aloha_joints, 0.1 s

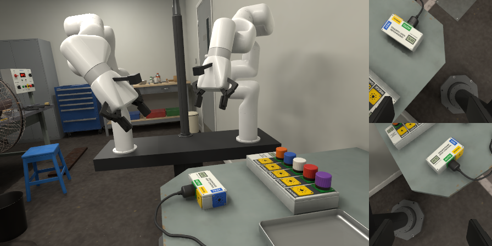R joints 71 -9 -61 123 33 53 -67, 525 -161 203, 10 58 -81, 86 -45 -22, 89. L joints 35 -16 -3 133 6 41 -15, 454 68 216, 27 -27 -92, -69 -73 1, 89. Camera 1152 -42 337, -97 3 -25, 5 100 -7
[0.607, -0.278, -0.049, 2.319, 0.112, 0.723, -0.267, 1.00, 1.240, -0.154, -1.067, 2.154, 0.580, 0.930, -1.177, 1.00]

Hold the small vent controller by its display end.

[0.559, -0.166, 0.044, 2.305, -0.020, 0.572, 0.023, 1.00, 1.110, 0.254, -1.114, 1.967, 1.028, 1.199, -1.594, 1.00]
